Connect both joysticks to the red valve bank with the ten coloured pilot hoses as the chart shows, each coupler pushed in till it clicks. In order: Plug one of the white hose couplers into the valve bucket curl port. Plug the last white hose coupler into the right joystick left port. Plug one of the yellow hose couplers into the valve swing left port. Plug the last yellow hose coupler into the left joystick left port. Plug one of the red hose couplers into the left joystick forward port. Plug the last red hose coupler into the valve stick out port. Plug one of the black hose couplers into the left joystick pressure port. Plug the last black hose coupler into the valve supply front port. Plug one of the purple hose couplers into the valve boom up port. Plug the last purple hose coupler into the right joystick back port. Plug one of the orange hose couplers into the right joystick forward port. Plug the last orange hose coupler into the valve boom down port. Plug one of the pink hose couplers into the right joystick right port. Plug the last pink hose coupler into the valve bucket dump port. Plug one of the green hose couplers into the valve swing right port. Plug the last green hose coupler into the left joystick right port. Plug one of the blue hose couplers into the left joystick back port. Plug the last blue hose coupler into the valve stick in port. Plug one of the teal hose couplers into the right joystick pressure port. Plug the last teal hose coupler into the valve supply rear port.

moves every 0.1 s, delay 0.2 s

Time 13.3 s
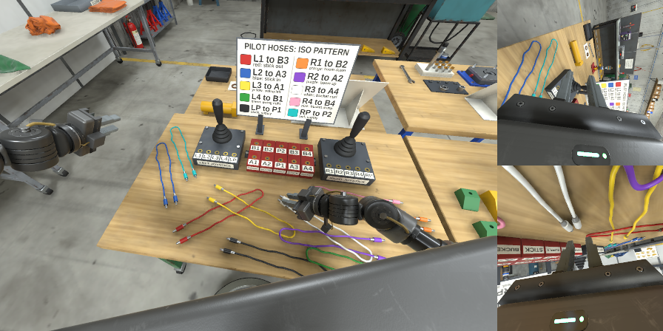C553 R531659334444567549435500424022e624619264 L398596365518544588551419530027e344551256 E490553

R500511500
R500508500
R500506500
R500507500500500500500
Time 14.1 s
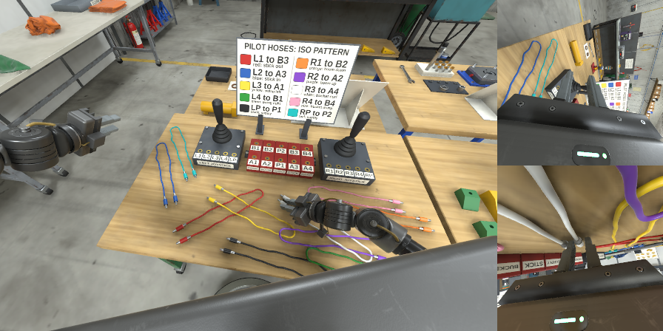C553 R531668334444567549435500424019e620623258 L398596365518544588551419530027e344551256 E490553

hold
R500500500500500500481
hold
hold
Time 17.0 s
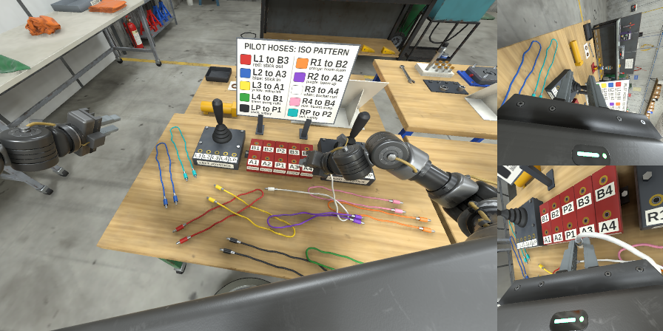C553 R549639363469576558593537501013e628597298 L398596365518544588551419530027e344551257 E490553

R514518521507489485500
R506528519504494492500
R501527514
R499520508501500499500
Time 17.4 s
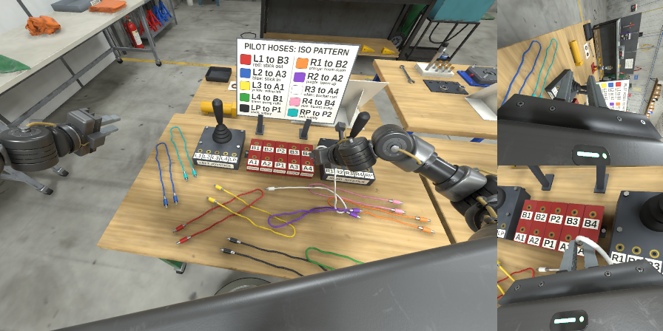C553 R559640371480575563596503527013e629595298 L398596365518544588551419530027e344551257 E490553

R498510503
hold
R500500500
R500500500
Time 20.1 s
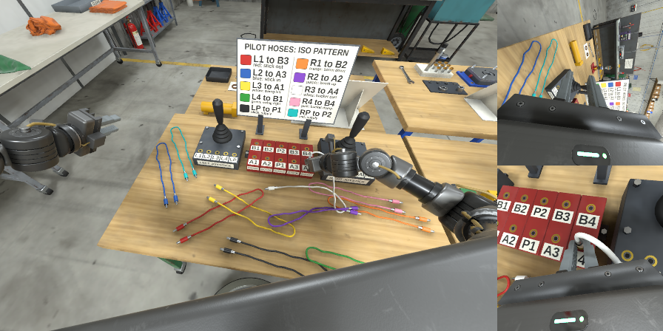C553 R559655376481574564596500529013e626603294 L398596365518544588551419529027e344551257 E490553

hold
hold
hold
hold
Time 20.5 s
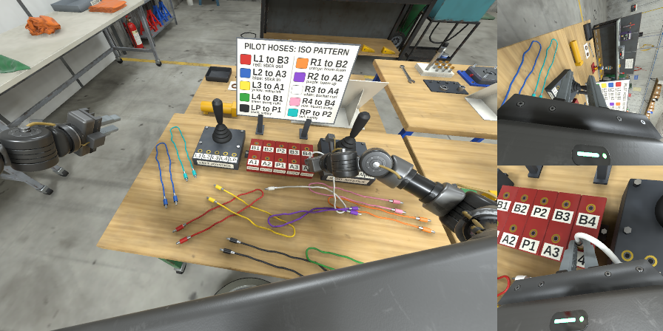C553 R559655375481575564596500529013e626603293 L398596365518544588551419530027e344551257 E490553

R500502499499500500510
hold
hold
R500501500
R501497498
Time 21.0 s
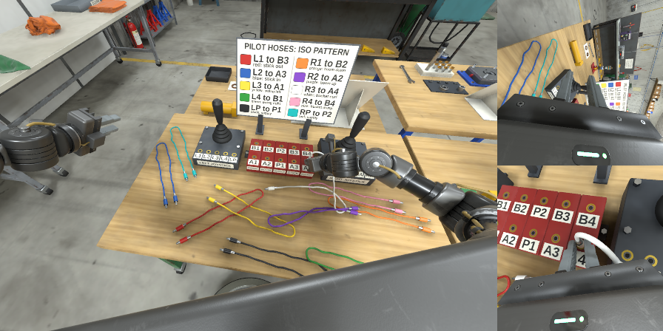C553 R559655375481575563596500529023e626603293 L398596365518544588551419530027e344551257 E490553

R502491493
R505479485500500500504
R507466477
R507455475500500501500
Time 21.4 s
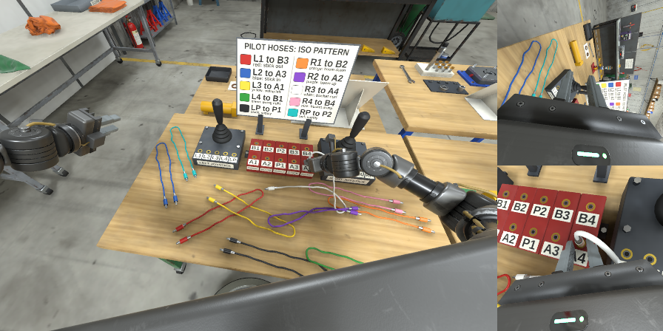C553 R559654374481575563596500529023e627602293 L398596365518544588551419530027e344551256 E490553

R503449479499501502500
R497454486497503506500
R489467494493507512500
R479481497487511520500
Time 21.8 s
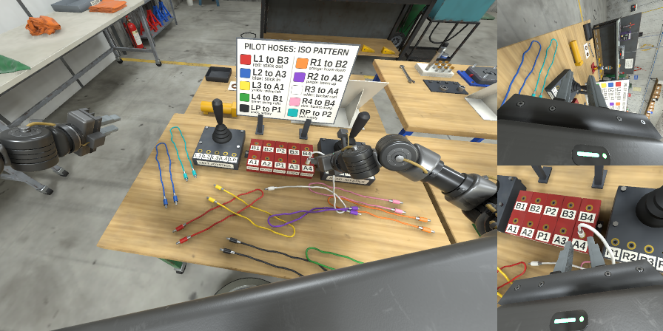C553 R561639366480575563596502529027e633592295 L398596365518544588551419530027e344551257 E490553

R471490497482516527500
R467496495478519530500
R465498493475520531500e491497513
R466499492472521529500
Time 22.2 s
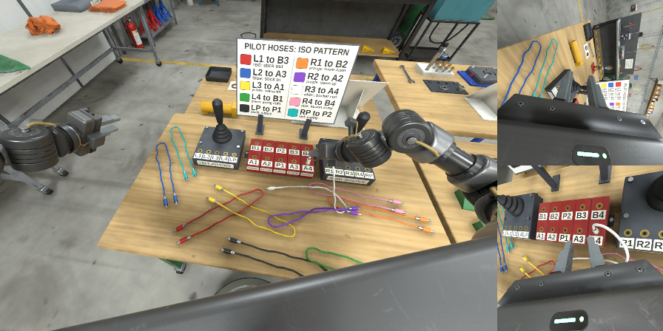C553 R554629363470577556595528513027e631587302 L398596365518544588551419530027e344551256 E490553

R467500491469522527500
R469503490467522523500e486502515
R470506490466522521500e487500514
R472509489464523518500
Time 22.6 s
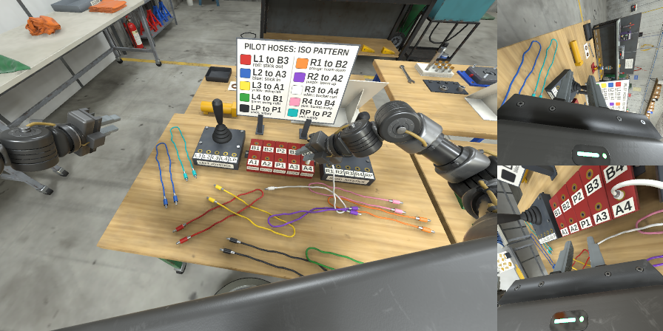C553 R541629360452579538576559472027e626588307 L398596365518544588551419530027e344551257 E490553

R473513488463523516500
R475515488462522513500e482509512
R477517488462522510500e482506512
R480521490465520506500e482508510
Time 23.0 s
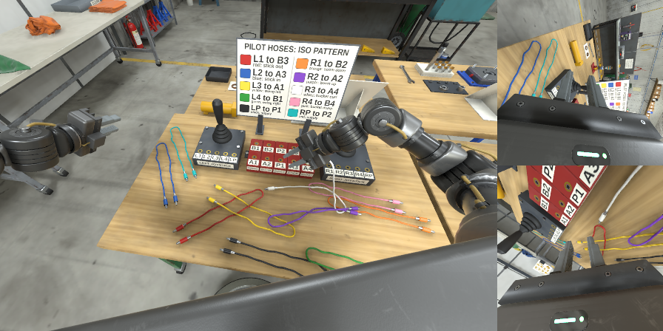C553 R530632356441579516545550426027e620590312 L398596365518544588551419530027e344551257 E490553

R484529491470516504500
R489538493478511502500
R494544496488506501500
R498541498495503500500
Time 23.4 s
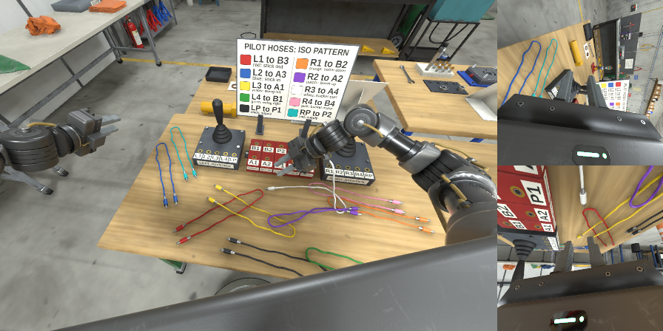C553 R522641352435576496519511402027e613594315 L398596365518544588551419530027e344551257 E490553

R500532499
R500518500
R500508500
hold
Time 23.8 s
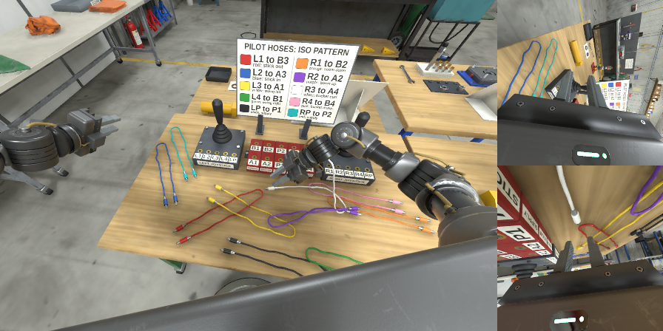C553 R520656351434574491513500401027e609600314 L398596365518544588551419530027e344551256 E490553

hold
hold
R501511499
R501522499
R501527499
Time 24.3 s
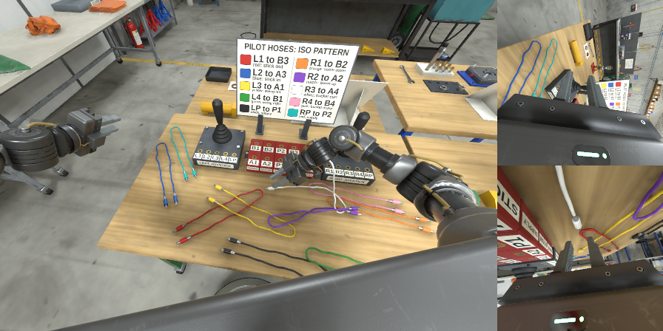C553 R520658351434574492513500401027e608601313 L398596365518544588551419530027e344551257 E490553

R501522501
R501516501500500500500
R500511499
hold
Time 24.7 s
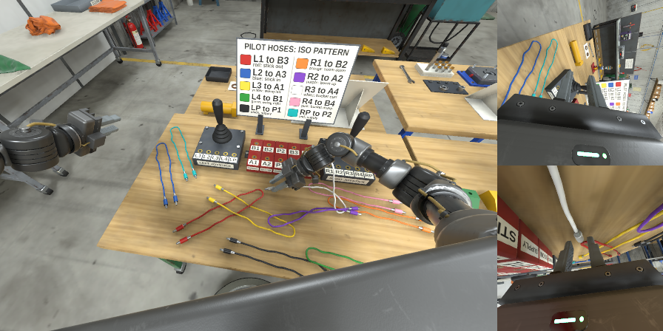C553 R521666351434574491513500401027e607604312 L398596365518544588551419530027e344551256 E490553

R500502500
R500500501500500500473
hold
hold
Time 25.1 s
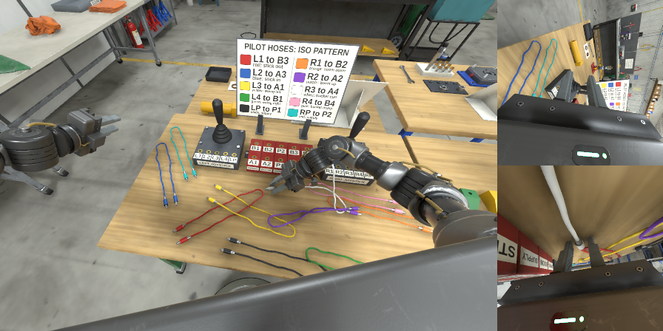C553 R521669351434574491513500401028e606605312 L398596365518544588551419530027e344551257 E490553

R500500500
hold
hold
hold
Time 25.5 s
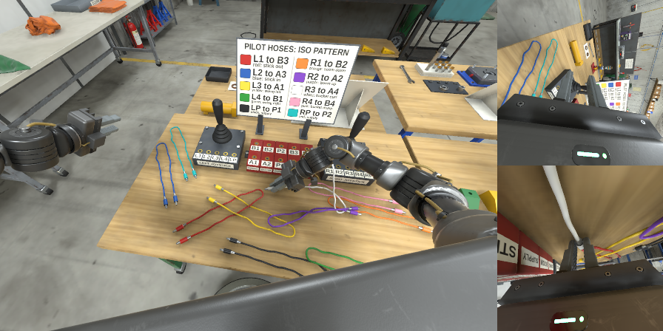C553 R521669351434574491513500401014e606605312 L398596365518544588551419530027e344551256 E490553

hold
R500495500
R501488499501500500500
R504479496503499500500
R509475490506497500500
R519475480512495500500
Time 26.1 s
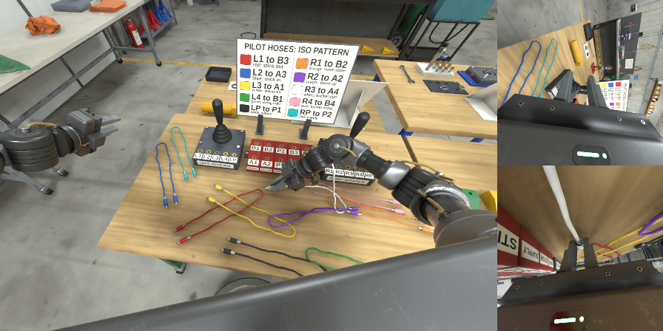C553 R521666351434574492513501401013e607604312 L398596365518544588551419530027e344551256 E490553

R528477472519492499500
R538476463525490498500
R543474459529488496500
R548473459532486492500
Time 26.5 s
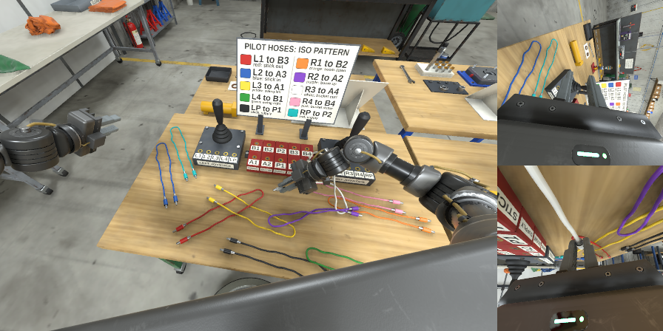C553 R529657343435576501521519404013e619600305 L398596365519544588551419530027e344551256 E490553

R550473462534484489500
R553473470534482486500
R553475479534482484500
R554478493533481481500
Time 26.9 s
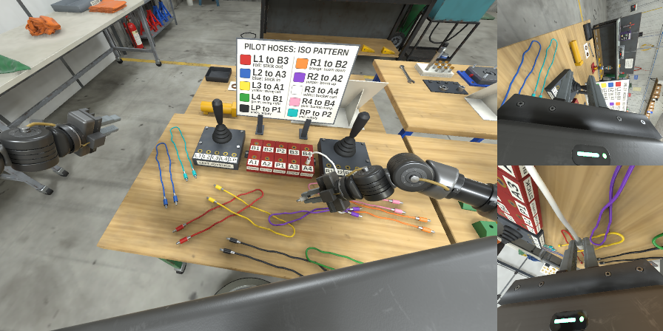C553 R548647328442578523542553426013e641586286 L398596365519544588551419530027e344551257 E490553

R553482506532481478500
R552485522530481475500
R552488535529481473500
R550491547527481472500
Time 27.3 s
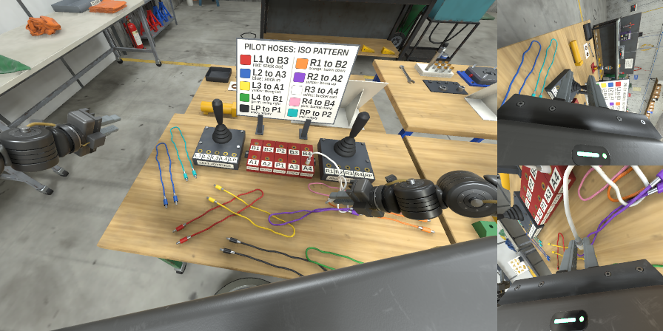C553 R568638326453577543572562467013e652558274 L398596365518544588551419529027e344551257 E490553

R549493554526481471500
R545495558523482472500
R542498558520483472500
R533506554516486476500
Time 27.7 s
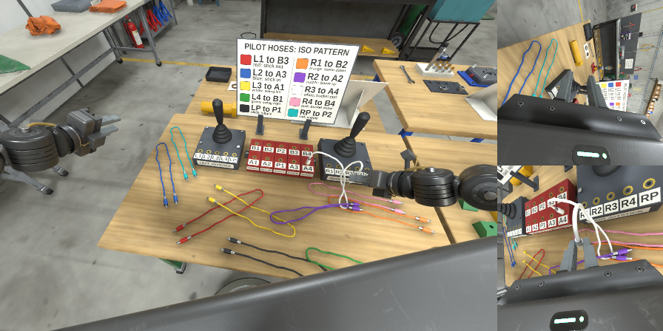C553 R587635344468573560593535507013e653547273 L398596365518544588551419530027e344551257 E490553

R524515545512490482500
R512527535507494489500
R504532526504497494500
R499530516501499497500
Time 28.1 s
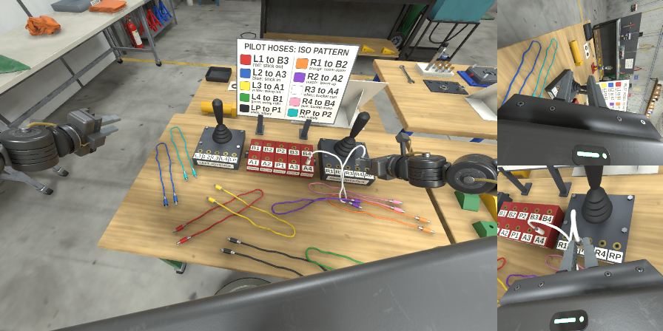C553 R599638364477568569596504528013e653557274 L398596365518544588551419530027e344551256 E490553

R498520509
R498510503
R499504500
hold
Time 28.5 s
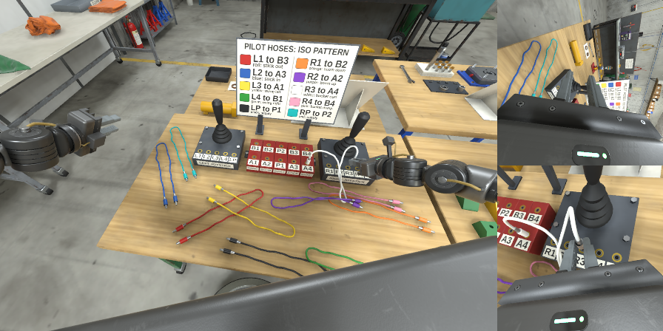C553 R599648370478568570595500530013e649572276 L398596365518544588551419530027e344551256 E490553

hold
hold
hold
hold
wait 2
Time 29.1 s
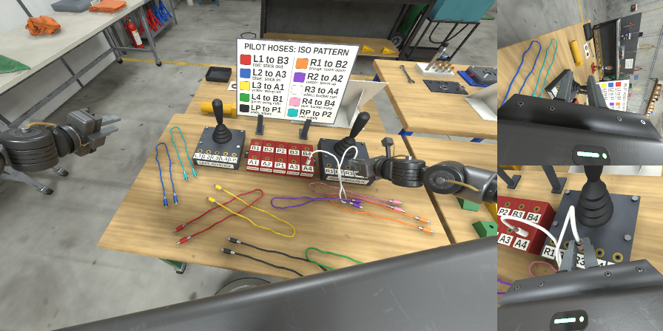C553 R599649370478568570595500530013e649573276 L398596365518544588551419530027e344551257 E490553

hold
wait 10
R500503500
R500507501
R500510500
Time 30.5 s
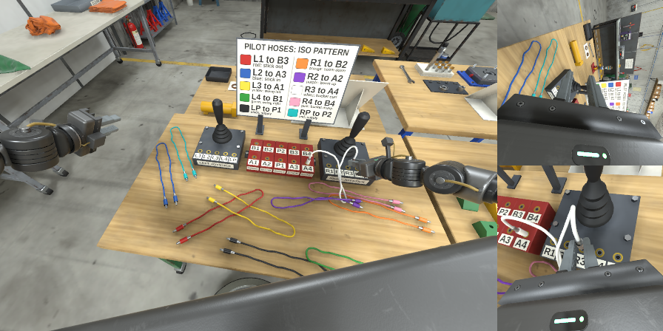C553 R599649370478568570595500530013e649573276 L398596365518544588551419530027e344551257 E490553

R501511500
R501512499
R501513499499500499500
R501515499498500499500
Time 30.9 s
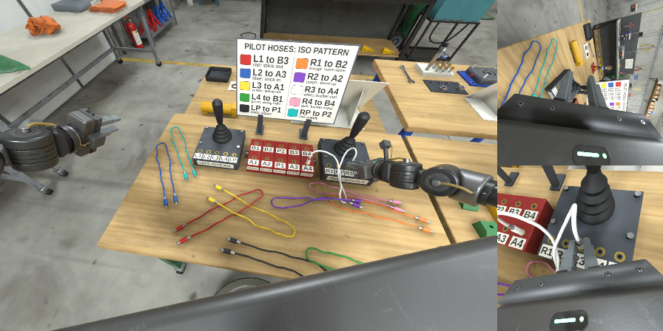C553 R599652370478568570595500530013e649575276 L398596365518544588551419530027e344551257 E490553

R501515499497500499500
R501517498
R501519498496500499500
hold
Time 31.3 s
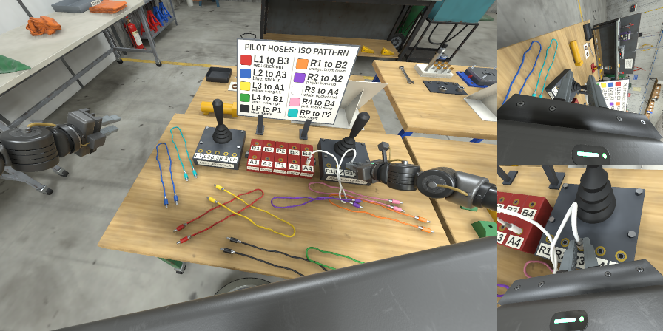C553 R599654371478567571595499530013e648577277 L398596365518544588551419529027e344551257 E490553

R501514498
R501509499498500499500
R501505499499500500500
R501504500
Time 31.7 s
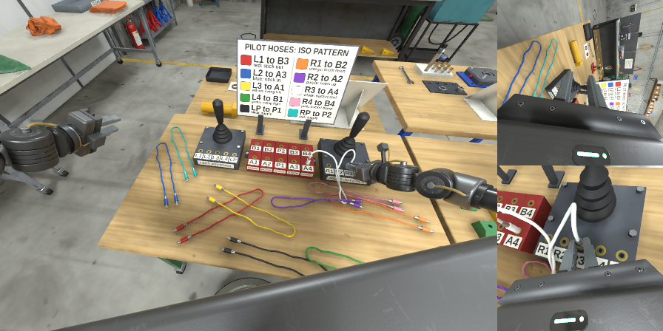C553 R600655371478567571595499530013e648578277 L398596366518544588551419529027e344551258 E490553

hold
hold
hold
hold
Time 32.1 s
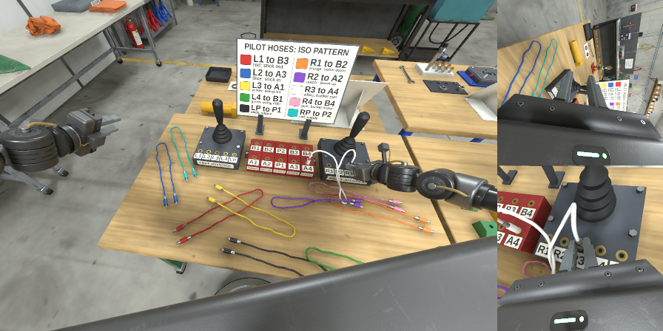C553 R599655370478567571595500530013e648578276 L398596365518544588551419529027e344551257 E490553

R500501501500500500500
hold
hold
hold
R500500500
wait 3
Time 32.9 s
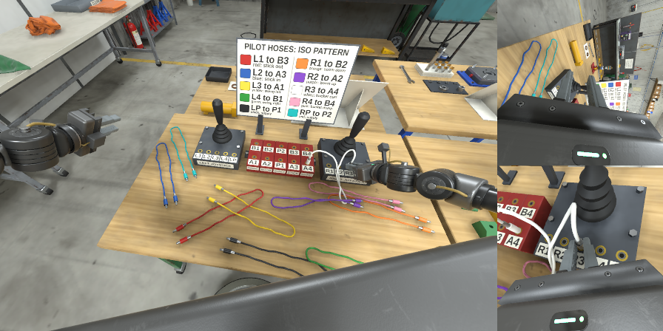C553 R599655370478567571595500530013e648577276 L398596365518544588551419530027e344551257 E490553

R500500500500500500510
hold
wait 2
R500499499
R502496494499500499500
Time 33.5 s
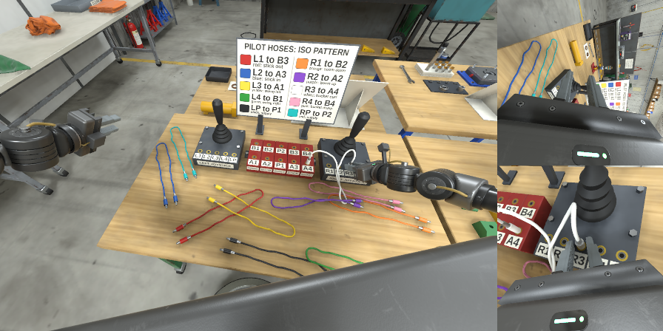C553 R599655370478567571595500530023e648577276 L398596365518544588551419530027e344551257 E490553

R504489487499500499504
R507476477
R508463471
R506453475499501501500
